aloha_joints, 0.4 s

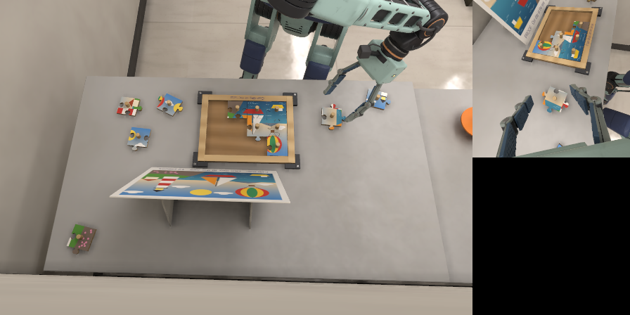R joints -3 70 72 132 -93 94 -10, 307 224 86, 42 -31 -85, -61 -79 -1, 90. Torso joints 390. Base. Camera 847 142 895, -32 -15 -94, -39 92 -1
[-0.053, 1.219, 1.256, 2.304, -1.617, 1.645, -0.175, 0.65, 0.390, 0.000, 0.000, 0.000]

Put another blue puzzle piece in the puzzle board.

[-0.052, 1.224, 1.248, 2.303, -1.624, 1.639, -0.177, 0.65, 0.390, 0.000, 0.000, 0.000]
